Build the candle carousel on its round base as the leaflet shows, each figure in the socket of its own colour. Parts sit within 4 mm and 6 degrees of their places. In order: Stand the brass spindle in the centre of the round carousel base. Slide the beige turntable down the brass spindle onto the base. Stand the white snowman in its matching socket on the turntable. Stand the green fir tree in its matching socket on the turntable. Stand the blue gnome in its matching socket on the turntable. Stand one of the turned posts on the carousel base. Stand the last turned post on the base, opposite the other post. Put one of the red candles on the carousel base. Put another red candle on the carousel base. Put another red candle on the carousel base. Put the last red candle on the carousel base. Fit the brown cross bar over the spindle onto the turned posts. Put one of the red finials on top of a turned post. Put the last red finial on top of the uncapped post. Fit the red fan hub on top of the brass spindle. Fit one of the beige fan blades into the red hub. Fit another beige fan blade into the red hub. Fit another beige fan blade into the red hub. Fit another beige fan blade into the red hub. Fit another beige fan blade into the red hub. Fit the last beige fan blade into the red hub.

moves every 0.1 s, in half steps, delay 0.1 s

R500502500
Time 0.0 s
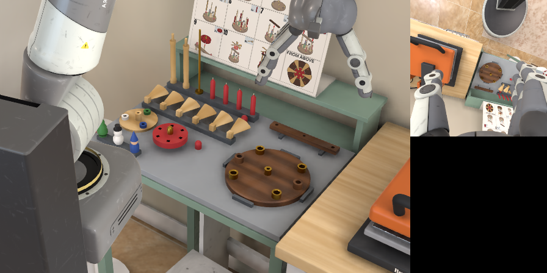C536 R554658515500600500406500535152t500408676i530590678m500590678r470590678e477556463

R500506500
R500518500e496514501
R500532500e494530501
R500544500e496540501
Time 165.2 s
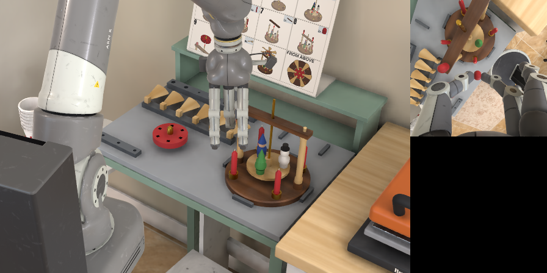C536 R523717568508600495490495401012t500478675i530595676m500514677r470595676e464595510

R586466460498512500500
R593476475500512502500
R596490489500512502500
R596500499500512500500
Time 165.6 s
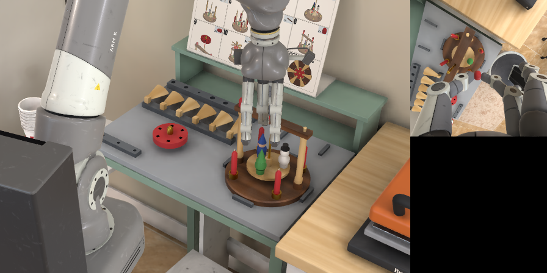C536 R541708560506600494481495402012t500478675i530595676m500514677r470595676e470595508

R581510508500510500500
R562514514500506500500
R537514511500504498500
R518512507
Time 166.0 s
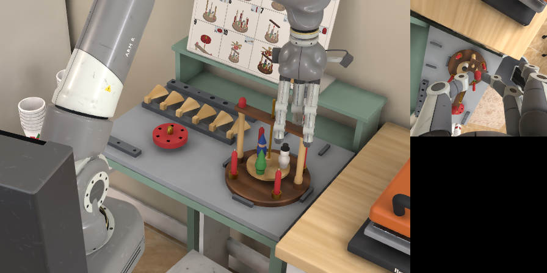C536 R559709561504600493474494404012t500478675i530595676m500514677r470595676e480603516

R507508503
R502506502
hold
hold
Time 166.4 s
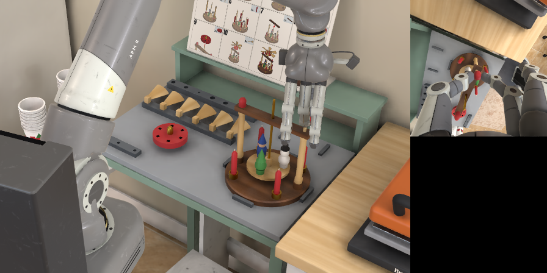C536 R562711562505600493473494404012t500478675i530595676m500514677r470595676e482605517

hold
hold
hold
R498504500504500497500
R498506500505500497500
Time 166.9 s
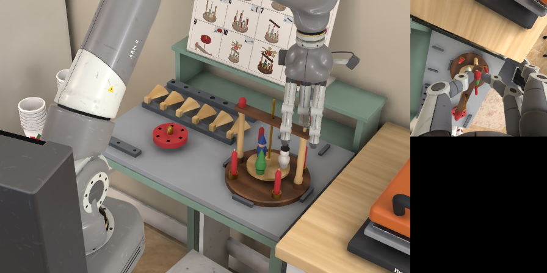C536 R562711562506600493473495404012t500478675i530595676m500514677r470595676e482605517

R498506500505500497500
R498508500505500497500
R498510500
R500510500
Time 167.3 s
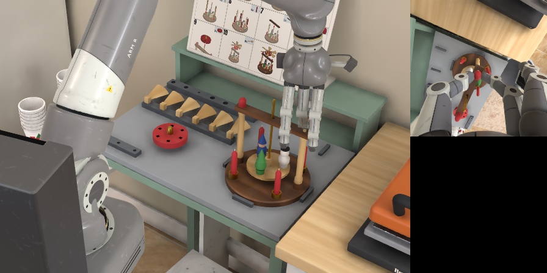C536 R561712563508600497473500404012t500478675i530595676m500514677r470595676e481603516

R500512500
R500514500
R500514500
R500512500
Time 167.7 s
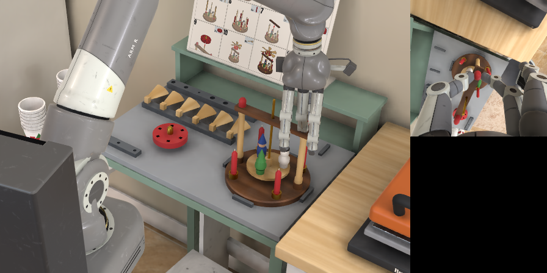C536 R561715563508600497473500404012t500478675i530595676m500514677r470595676e481604516

hold
hold
hold
R500504500t500504499m500495499
Rt500501500m500499500
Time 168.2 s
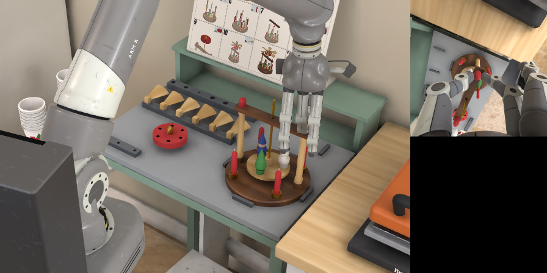C536 R561716563508600497473500404012t500478675i530595676m500514677r470595676e481604517

Rt500498500m500501500
Rt500497500m500503500
R500494500t500496500m500504500
R498484500t500492500i500508496m500511500r500508496
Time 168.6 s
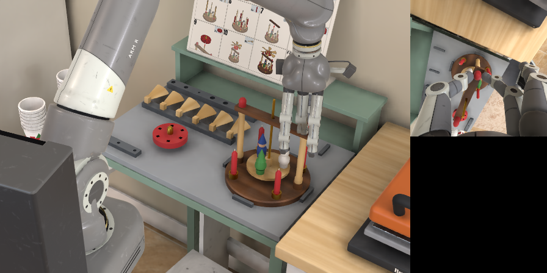C536 R561716563508600497473500404017t500476676i530595676m500517678r470595676e481604517

R495474505500498500500i500517491m500511500r500517491
R488466513500494500500t500496500i500519489r500520487
R471466526498488502500i500516489r500519487
R451470538498480502500i500512491
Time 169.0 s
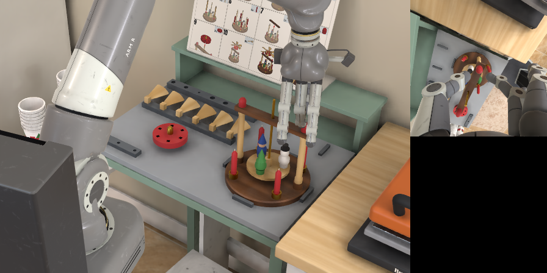C536 R560710564508600498475500403034t500470676i530610669m500527678r470610669e480602515

R433476550498472502500i500510492r500509493
R418482551496466503500i500507494e473482489
R412492550497464505500e473484489
R413500546499464504500r500502498
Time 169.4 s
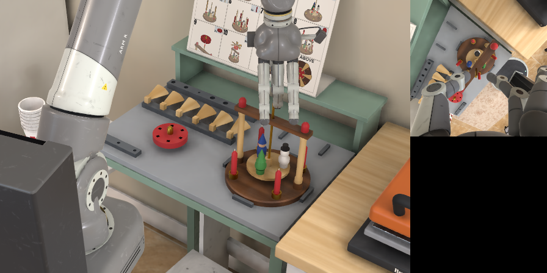C536 R543704575507600498499498400035t500470676i530623658m500528678r470623658e474599514

R411510544496464503500r500501499
R411516542496466503500r500501499
R413524542496466503500r500502498
R416528539496464503500
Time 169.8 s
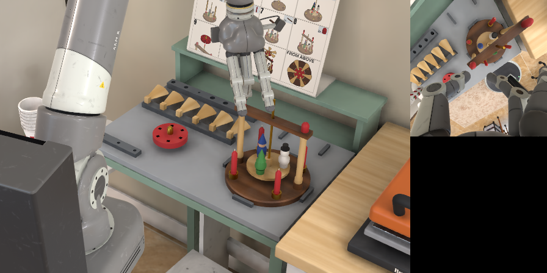C536 R524706585505600497526496403035t500470676i530624657m500528678r470623658e467598514

R416532539496464503500
R416534539496466503500
R420536540496466503500
R424540540496464503500
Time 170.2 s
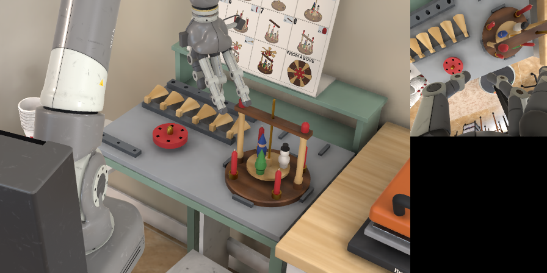C536 R505713593505600495551493414035t500470676i530624657m500528678r470623659e463599518

R432546538498464502500
R438550539498464502500
R446556537496466503500
R456564537496466503500
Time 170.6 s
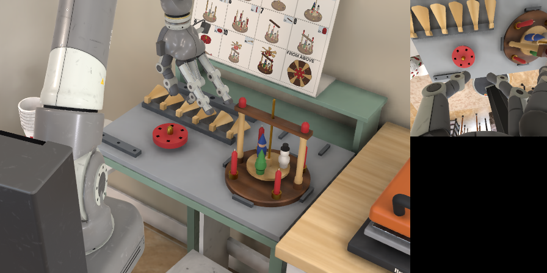C536 R490723602505600494573492432035t500470676i530624657m500528678r470623659e460604524

R468572535498466502500
R480576531498468502500
R488574521498476502500e517538531
R496564513500484502500
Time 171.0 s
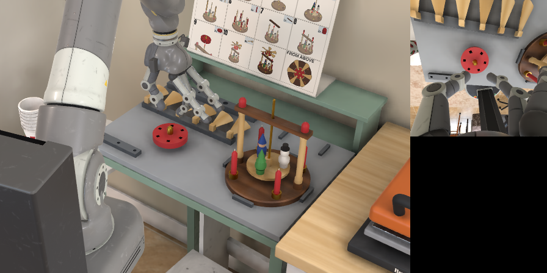C536 R483738609505600492588492453035t500470676i530624657m500528678r470623659e460613535

R499542506
R498524500
R500514500500500500500
hold
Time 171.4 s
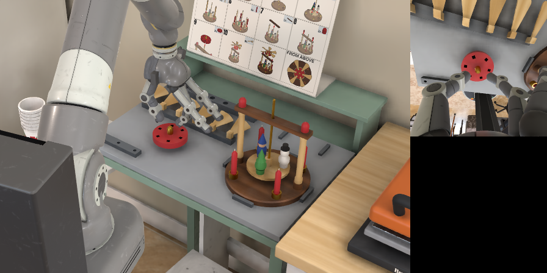C536 R483747610505600492590492457035t500470676i530624657m500528678r470623659e462619539

hold
hold
hold
hold
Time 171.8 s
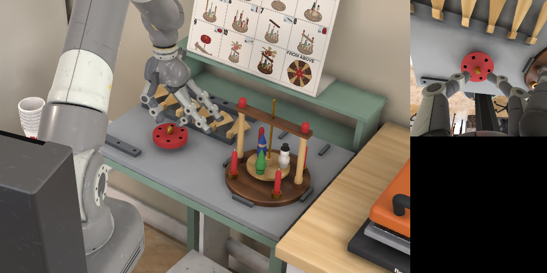C536 R483747610505600492590492457035t500470676i530624657m500528678r470623659e462619539

R500516498t500504500m500496500r500502498
R499530496t500505500m500495500
R500532498m500495500
R500524500t500505500m500495500
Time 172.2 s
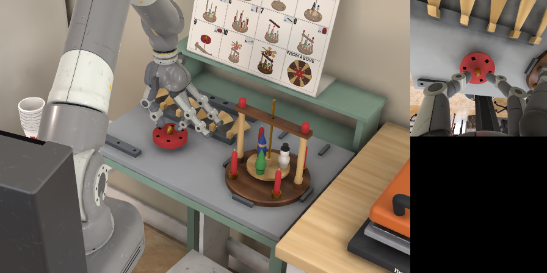C536 R483751610505600492590492457028t500473676i530624657m500525678r470622659e462621540

R500514500t500505500m500495500
Rt500505500m500495500
Rt500505500m500495500
Rt500505500m500495500
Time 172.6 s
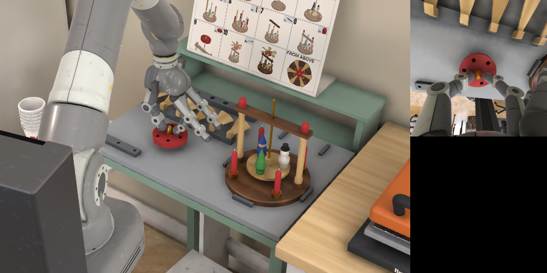C536 R483753610505600492590492457018t500478676i530624657m500519678r470622659e462622541

Rt500505500m500495500
Rt500505500m500499500
Rt500503499i500499501m500494498r500502498
Rt500506497i500493506m500487494r500498501
Rt500510495m500481491r500494505
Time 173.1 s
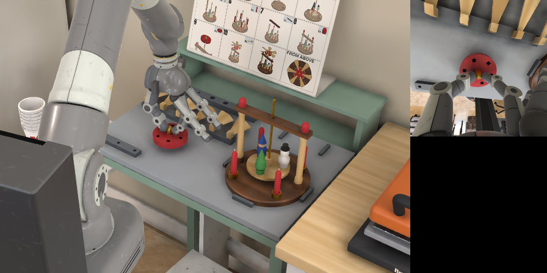C536 R483753610505600492590492457012t500482676i530624657m500517679r470622659e462622541

Ri500492506m500482492r500492506
Rt500511496i500492506r500494504
Ri500492506m500483493r500496503
R502500500i500492505r500499501
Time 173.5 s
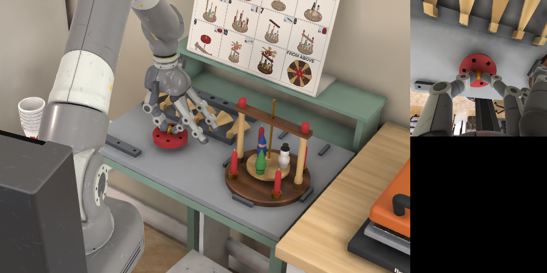C536 R483753610505600492590492457010t500482675i530616664m500515677r470612668e463622541

R502494500i500492505
R500482500500498500500i500492505
R500464500i500492505
R504448499500496500500i500492505
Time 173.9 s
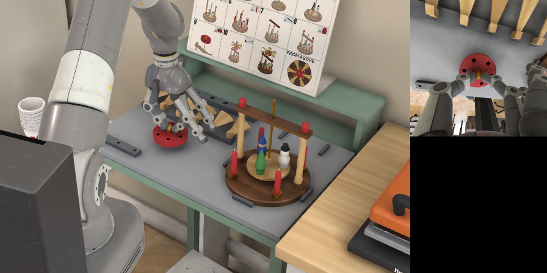C536 R483752610505600492590492457010t500482675i530607670m500515677r470608670e462621541

R512432498500488500500
R520418496500480500500
R531412492498474500500
R540414488498470500500i500501499r500499500
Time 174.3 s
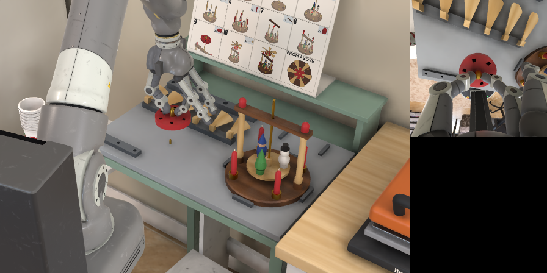C536 R486736609506600493594492466010t500482675i530598676m500515677r470608670e462613534

R549418482498466500500
R554424475498466500500
R558430466500468500500i500498500r500495503
R564436461500468500500i500497501r500493504
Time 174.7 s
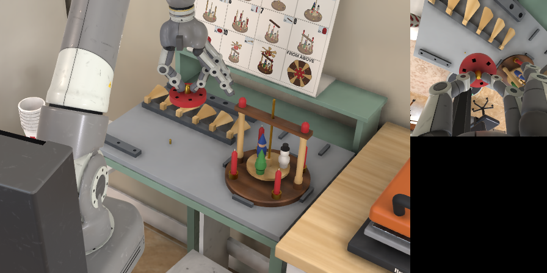C536 R496717606507600494599492490010t500482675i530599675m500515677r470607670e466605525

R567442456500468500500
R568448454498468500500i500498501
R570452453498468500500r500497501
R572456453500468500500
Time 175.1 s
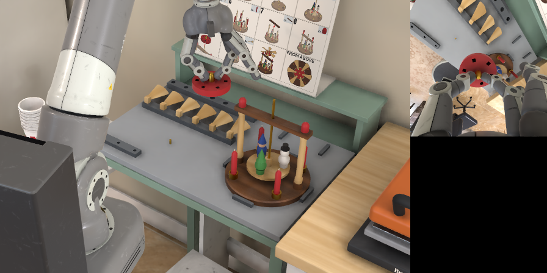C536 R511704596508600497598492515010t500482675i530596676m500515677r470601674e470599514

R573462449500468502500r500497501
R577468448500468502500r500497501
R577476448500470500500
R574482451500472500500
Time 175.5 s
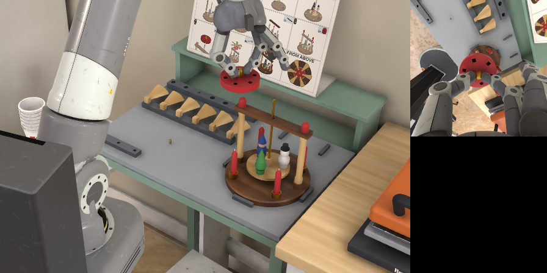C536 R528695585508600499592493540010t500482675i530595676m500515677r470597675e475595506

R563490457498476500500
R553496467498482500500
R533502479500488500500
R516506489
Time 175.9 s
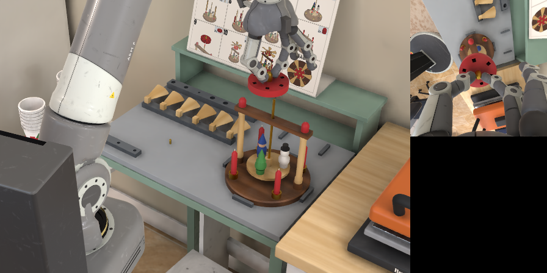C536 R541692577507600500583494555010t500482675i530595676m500515677r470596676e479595501

R505506495500498498500
R502504498
hold
R500500500500500500500
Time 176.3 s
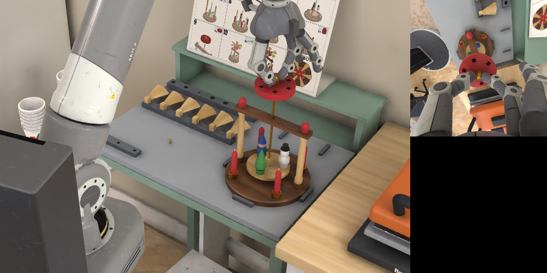C536 R544692575508600501581493558010t500482675i530595676m500515677r470595676e480595501

hold
hold
hold
R502508502e509502496
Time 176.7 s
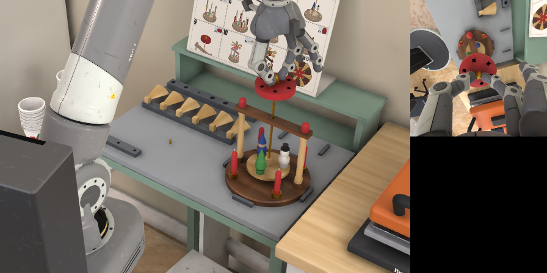C536 R545692575508600501581493558010t500482675i530595676m500515677r470595676e480595501

R503514504500498502500e512504500
R502516502
R498512500
R498510500
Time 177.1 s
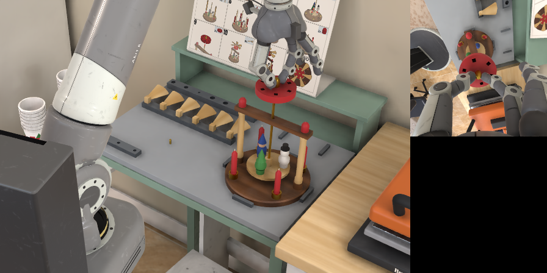C536 R545694575507600501580494559010t500482675i530595676m500515677r470595676e482595501

R500512500
R500516500
R500518500
R500516500
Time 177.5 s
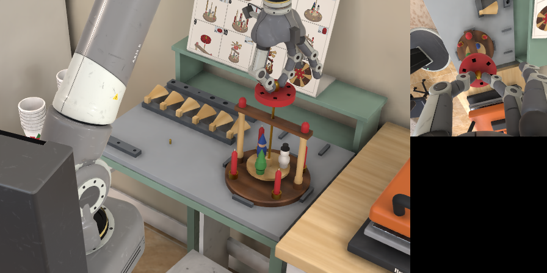C536 R545697575507600501580494559010t500482675i530595676m500515677r470595676e482596502

R500514500
hold
hold
R500504498t500508497m500487496r500499500
R500506500t500503499m500496499
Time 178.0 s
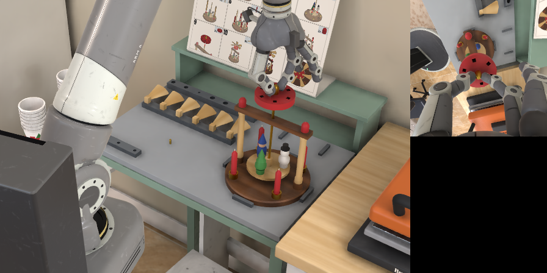C536 R545699575507600501580494559010t500482675i530595676m500515677r470595676e483596502

Rt500499500m500501500r500501500
R500504500t500498500m500502500r500501500
R500496500t500496500m500503499
R500488500t500495500m500503499
R496480503500498500500t500490500i500515492m500509500r500514492
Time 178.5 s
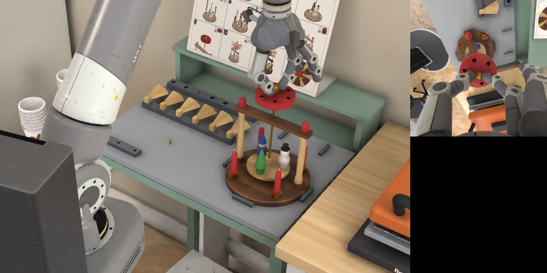C536 R545699575507600501580494559014t500481675i530595676m500518678r470596676e483596502

R493480507500494500500i500520489r500519489
R489486518500486500500i500523486r500520488
R483492528500478502500i500515489r500516489
R479498537500472502500i500510492r500511492
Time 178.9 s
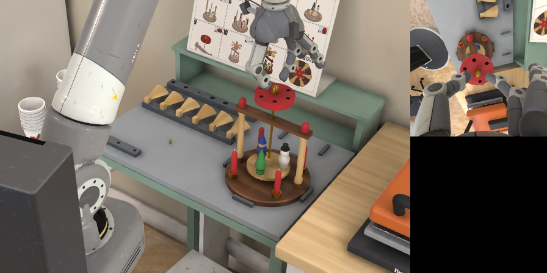C536 R544694577507600501577494563032t500471675i530614666m500526678r470613666e482596502

R476502542502468502500i500506495m500501500
R474506544502464502500r500503497
R476510542502464502500i500501499r500503497
R478516541500464502500
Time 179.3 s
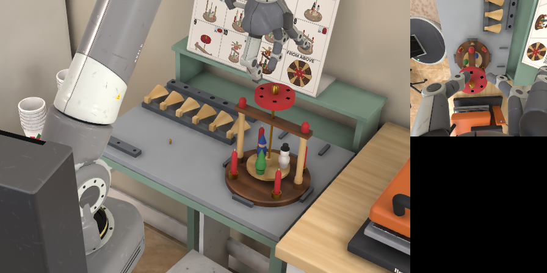C536 R538694586505600504559494580034t500470675i530624658m500527678r470622660e483597504

R482520540500464502500r500504496
R484524540503464504500i500502498
R485528536503464504500
R486530533502464502500r500503497
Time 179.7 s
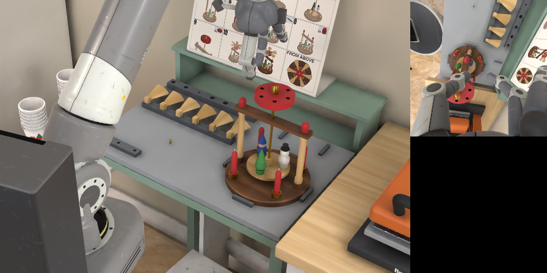C536 R534697594502600505538495592034t500470675i530623659m500528678r470622660e486601509

R486534533500464502500
R488536531500464502500
R491538528500464502500
R491540526503464504500r500503497
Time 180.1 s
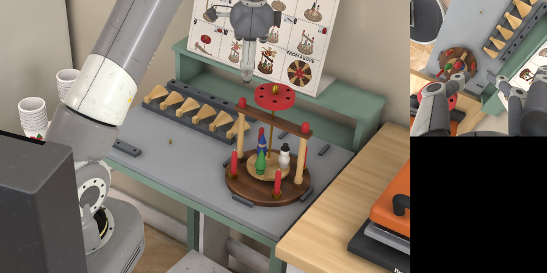C536 R531704602498600505510495599034t500470675i530623659m500528678r470621660e490607514

R491542524503464504500
R492544522500464502500
R492546520500464502500r500503497
R489548518500464502500
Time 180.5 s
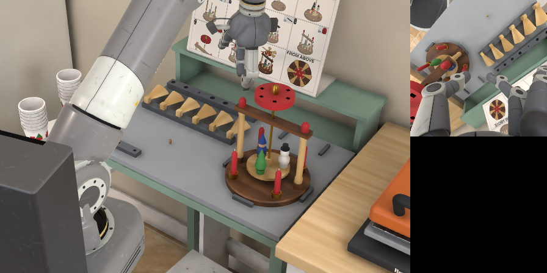C536 R529712607495600505482494598034t500470675i530623659m500528678r470620661e494614519

R491550516500464502500
R493552514500464502500r500503497
R492556512500464502500
R492558510500464502500r500503497
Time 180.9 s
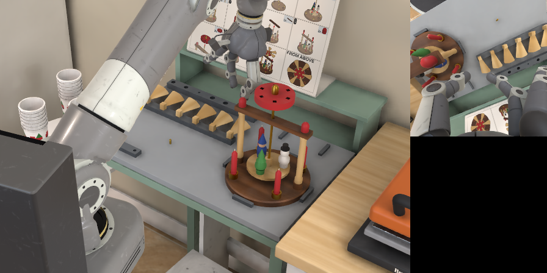C536 R526724611491600502452494588034t500470675i530623659m500528678r470619662e498621524

R491562508500464502500r500503497
R491566508500464502500
R491568506500466502500
R493568504500472502500
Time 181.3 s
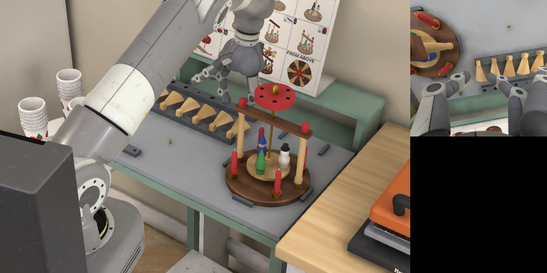C536 R525738613489599499430493571034t500470675i530623659m500528678r470616664e502630529

R495562503500480500500r500506495
R496544503500490500500
R498528500
R500514498r500505496
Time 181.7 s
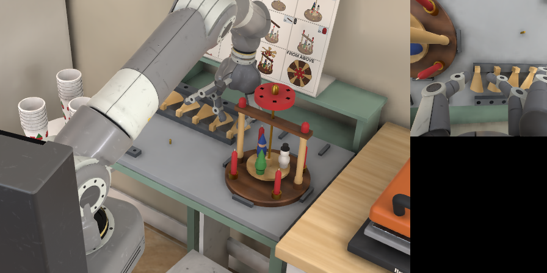C536 R523750614489599497419493559034t500470675i530623659m500528678r470617664e504638532

R500506498500500500500r500505496
R500502500r500505496
Rr500504496
hold
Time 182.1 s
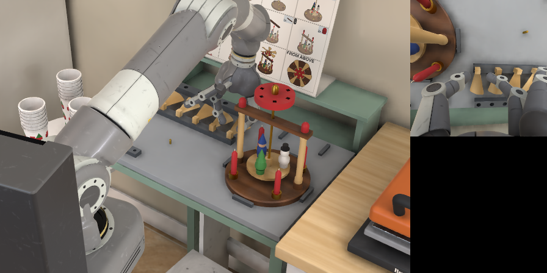C536 R523752614489599497419493558034t500470675i530623659m500528678r470622660e504639533

hold
R500516500t500504500i500502498m500495500e507504496
R498528500
R500530500m500495500
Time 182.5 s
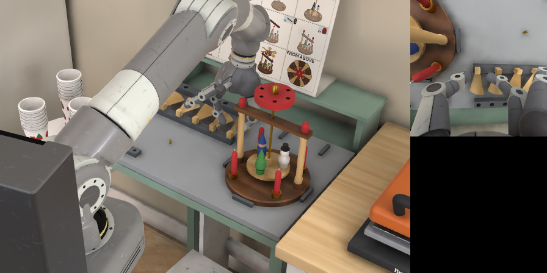C536 R523752614489599497419493558034t500470675i530623659m500528678r470624657e505640533

R500524500t500504500m500495500
R500514500t500504500m500495500
Rm500495500
Rt500504501m500495500
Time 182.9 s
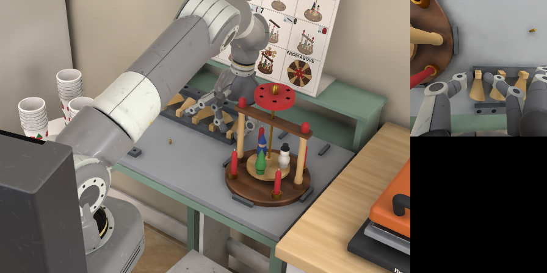C536 R523758614489599497419493558022t500475675i530622660m500520678r470624657e506643534

Rt500504501m500495500
Rt500504500m500495500
Rt500505500m500495500
Rt500501500m500499500
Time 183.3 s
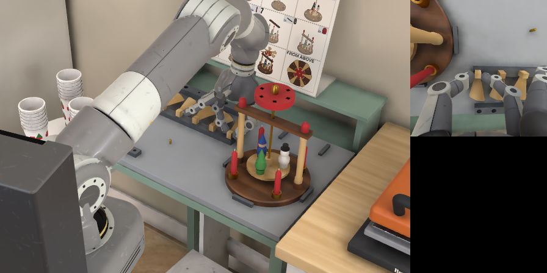C536 R523758614489599497419493558013t500479676i530622660m500515678r470624657e506643534

Rt500503499i500502498m500495498r500499501
Rt500506497i500499501m500490495r500494505
Rt500508497i500494505m500487495r500493506
Ri500492506m500488495r500492506
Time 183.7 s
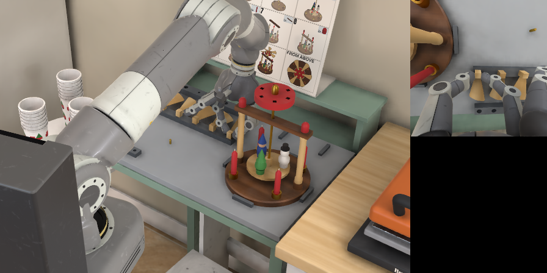C536 R523758614489599497419493558010t500481676i530621660m500514678r470623658e506643534

Ri500491507r500492506
R500500500i500492505r500492506
R500492500i500493505r500492505
R500482500r500492505
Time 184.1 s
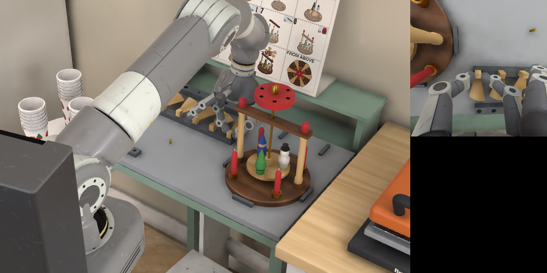C536 R523758614489599497419493558009t500481676i530612668m500513678r470613666e506642534

R500462500500502500500i500494504r500492505
R500444498500508500500i500497501r500492505
R503430495500518500500i500499500r500492504
R507424493500526498500i500499500r500493504
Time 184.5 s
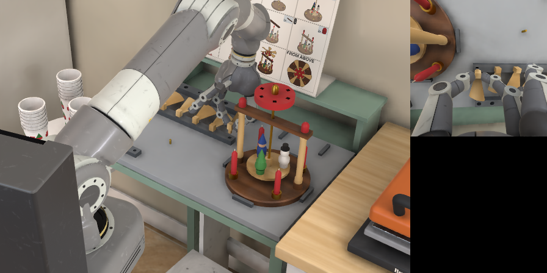C536 R523749614489599498421493561009t500481676i530604672m500513678r470603672e504637532

R509426492500532498500i500495503r500494503
R508434490500536500500
R510440490500536500500
R510444488500534498500
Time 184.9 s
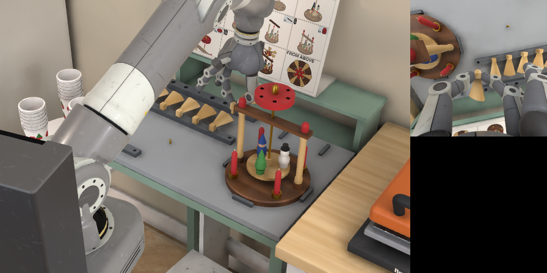C536 R525735613490599500434493575009t500481676i530602673m500513678r470596676e501626526

R508448488500536498500
R508448488500536498500
R507450486500536498500
R507452486500536498500
